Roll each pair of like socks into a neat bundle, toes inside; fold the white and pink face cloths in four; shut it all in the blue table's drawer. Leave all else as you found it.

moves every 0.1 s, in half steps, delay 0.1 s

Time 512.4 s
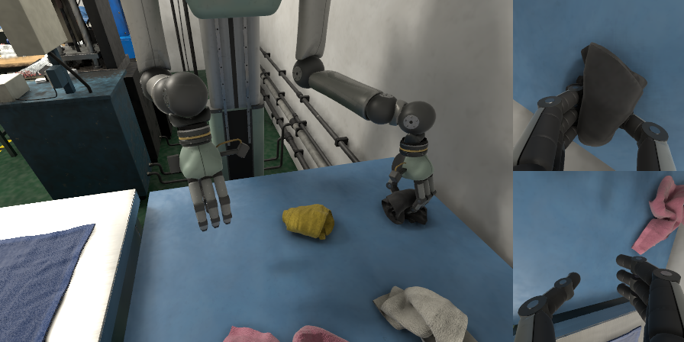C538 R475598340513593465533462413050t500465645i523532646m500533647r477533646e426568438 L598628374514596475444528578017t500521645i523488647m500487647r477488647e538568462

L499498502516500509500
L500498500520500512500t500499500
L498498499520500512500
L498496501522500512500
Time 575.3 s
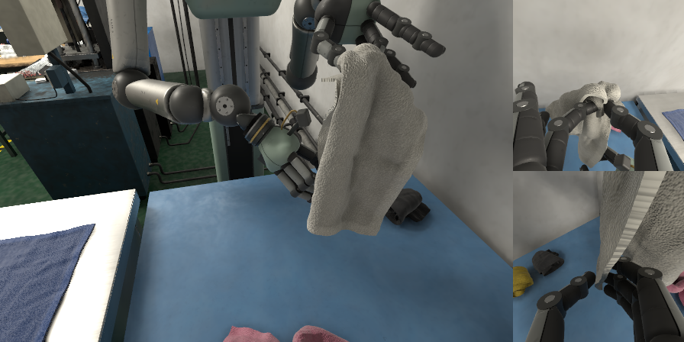C538 R530582343577553465458501409003t500488645i523513646m500509647r477513646e417563417 L530525338495534406400494503003t500515644i523411640m500494646r477423645e532567457

Rt500506499i500496500m500494499r500495500
Rt500507499i500496500m500493499
Rt500503499i500496500m500497499r500495500
Ri500496500r500495500
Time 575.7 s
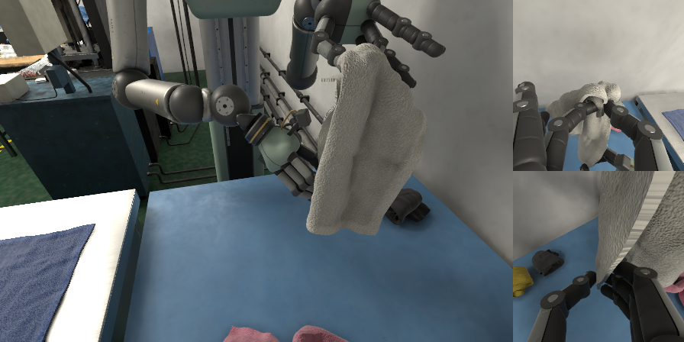C538 R530582343577553465458501409002t500489646i523509646m500509648r477508646e417563417 L530525338495534406400494503003t500515644i523411640m500494646r477423645e532567457

Ri500496500r500495500
Ri500495500r500495500
Ri500495500r500496500
Ri500495500
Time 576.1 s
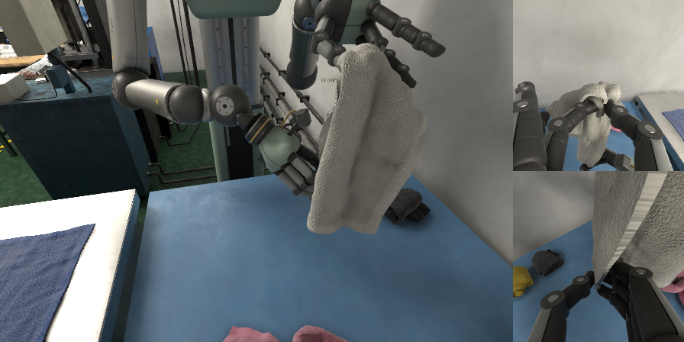C538 R530582343577553465458501409002t500489646i523504647m500509648r477502647e417563417 L530525338495534406400494503003t500515644i523411640m500494646r477423645e532567457

Rt500513495i500496498m500491497r500496498
Rt500522489i500493495m500486494r500492495
Rt500527484i500490494m500483492r500489494
Rm500482492
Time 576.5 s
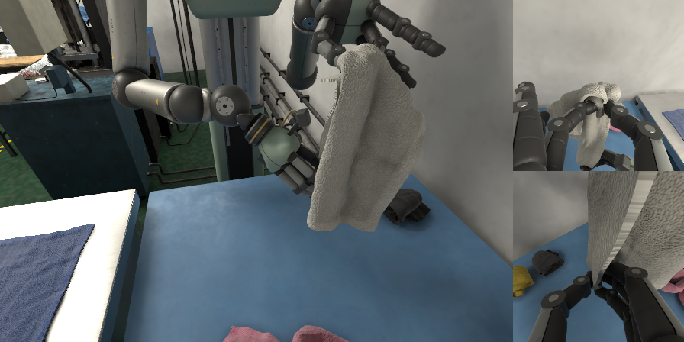C538 R530582343577553465458501409001t500492646i523498644m500510648r477497644e417563417 L530525338495534406400494503003t500515644i523411640m500494646r477423645e532567457

Ri500495498
hold
Rt500522487r500499499
hold
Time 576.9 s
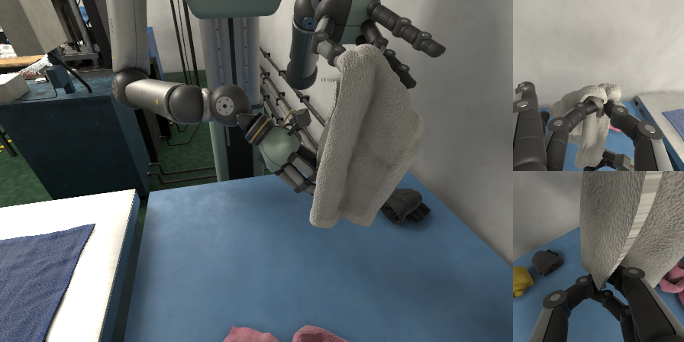C538 R530582343577553465458501409000t500494644i523494642m500512648r477491641e417563417 L530525338495534406400494503003t500515644i523411640m500494646r477423645e532567457

hold
hold
hold
hold
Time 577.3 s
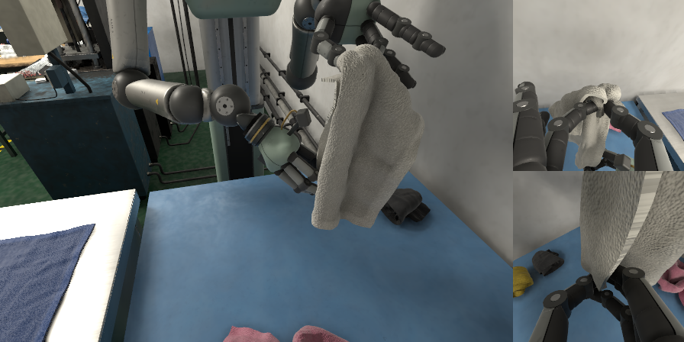C538 R530582343577553465458501409000t500495644i523494642m500512648r477491641e417563417 L530525338495534406400494503003t500515644i523411640m500494646r477423645e532567457

hold
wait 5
Le532502496
Le570502494
Le585498492
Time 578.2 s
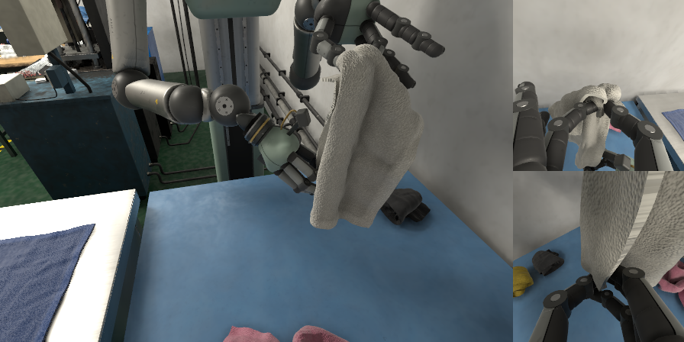C538 R530582343577553465458501409000t500495644i523494642m500512648r477491641e417562417 L530525338495534406400494503003t500515644i523411640m500494646r477423645e540567456

Le582494489
Le578490488
Le573486489
Le569482490
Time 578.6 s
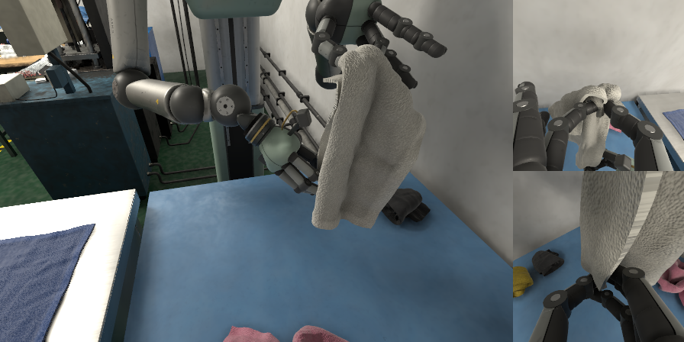C538 R530582343577553465458501409000t500495644i523494642m500512648r477491641e417562417 L531525337496534406400494502003t500515644i523411640m500494646r477423645e558565454

Le567480489
Le566476487
L497498503e560474485
Le557472486
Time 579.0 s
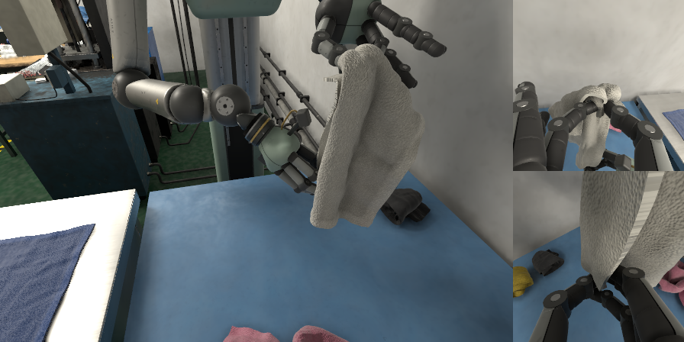C538 R530582343577553465458501409000t500495644i523494642m500512648r477491641e417562417 L531525337496534406400494502003t500515644i523411640m500494646r477423645e575559451

Le554470485
Le552466483
Le548466484
R494498500498500501500 L497500503501502498500e532474488
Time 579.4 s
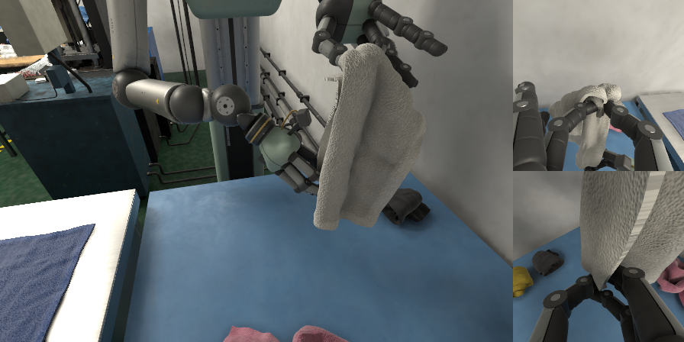C538 R530582343577553465458501409000t500495644i523494642m500512648r477491641e417563417 L531524338495534406400494503003t500515644i523411640m500494646r477423645e588551448

R482494499494498507500 L497502503500506492500e491506502
R470490496491496512500 L497502505502510486500
R464486495491496512500 L496504507503510482500
R464488495491496512500 L498504506503510480500
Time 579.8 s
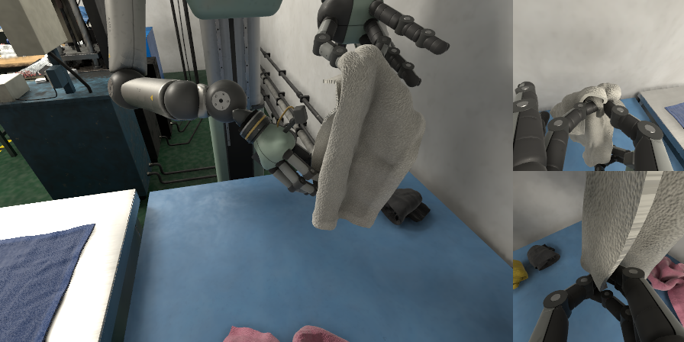C538 R525581342574557463460493409000t500495644i523493642m500512648r477491641e413562416 L531525338493536407400502508003t500515644i523411640m500495646r477423645e582555449

R466488495490496514500 L501504504503512480500e422534498
R468490496490496514500 L503506505505512483500
R468488496491496512500 L503504505505510483500e442514476
R466488495491496512500 L501506504503510480500e458504470
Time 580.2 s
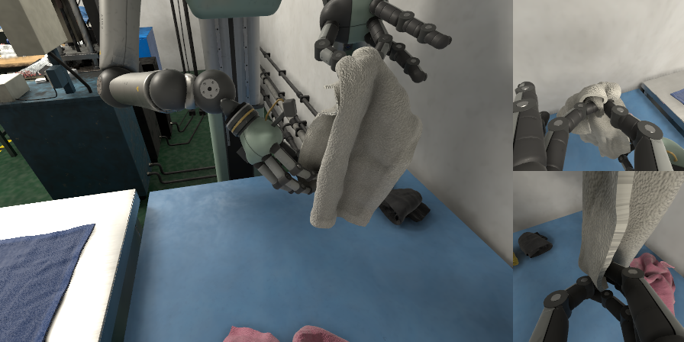C538 R518579341569561461464482408000t500496644i523493642m500513649r477491641e408559413 L531526339491539409402515516003t500515644i523411640m500495646r477423645e566561447

R466488495488496513500 L503504505503512480500
R468488496488496513500 L502504507503512480500
R468486496491496512500 L500506506503510480500
R468484497490496514500 L501508504505510481500e524478463
